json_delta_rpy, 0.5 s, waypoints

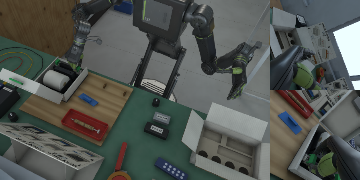R 462 -272 101, -2 -11 -99, 99 10 -3, 12, tips 15 28 124, 15 64 125, 7 46 63, -10 43 56, -22 42 50. L 351 447 310, 83 -55 1, -52 -78 35, 96, tips 15 12 123, 21 -106 124, 4 -106 125, -13 -107 122, -28 -104 102. Base. Camera 1064 369 1004, -55 -26 -79, -49 87 5

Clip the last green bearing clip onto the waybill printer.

{"right": {"position": {"x": 0.5, "y": -0.8, "z": -5.0}, "rotation": {"roll": -7.8, "pitch": -0.8, "yaw": 0.0}, "grip": 0.00, "thumb": {"thumb_x": 1.1, "thumb_y": 15.2, "thumb_z": -4.0}, "index": {"index_x": 2.3, "index_y": -15.2, "index_z": -4.6}, "middle": {"middle_x": 0.0, "middle_y": 0.0, "middle_z": -0.1}, "ring": {"ring_x": -0.3, "ring_y": -0.6, "ring_z": 0.1}, "little": {"little_x": 0.6, "little_y": -0.5, "little_z": 0.4}}, "left": {"position": {"x": -0.3, "y": -0.3, "z": 0.2}}, "base": {"forward": 0.0, "left": -0.1, "turn_left": 0.0}}
